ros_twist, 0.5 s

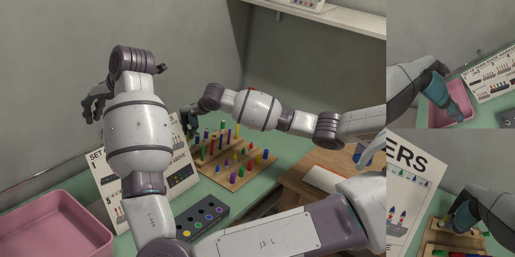R 897 -210 130, 0 0 -100, 96 -26 0, 6, tips 21 37 153, 25 72 155, 9 54 80. L 752 316 465, 0 0 -100, -100 0 0, 119, tips 22 14 152, 30 -130 154, 6 -130 154. Base. Camera 22 889 1050, 52 -67 -54, -77 -64 6

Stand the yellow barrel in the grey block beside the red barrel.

right_twist: {linear: {x: -0.006, y: 0.010, z: 0.109}, angular: {x: 0.00, y: 0.00, z: 0.00}}
right_gripper: {position: 0.000}
right_thumb: {thumb_x: 0.000, thumb_y: 0.000, thumb_z: 0.000}
right_index: {index_x: 0.000, index_y: 0.000, index_z: 0.000}
right_middle: {middle_x: 0.000, middle_y: 0.000, middle_z: 0.000}
left_twist: {linear: {x: 0.000, y: 0.000, z: 0.000}, angular: {x: 0.00, y: 0.00, z: 0.00}}
left_gripper: {position: 0.119}
left_thumb: {thumb_x: 0.000, thumb_y: 0.000, thumb_z: 0.000}
left_index: {index_x: 0.000, index_y: 0.000, index_z: 0.000}
left_middle: {middle_x: 0.000, middle_y: 0.000, middle_z: 0.000}
cmd_vel: {linear: {x: 0.000, y: 0.000}, angular: {z: 0.000}}
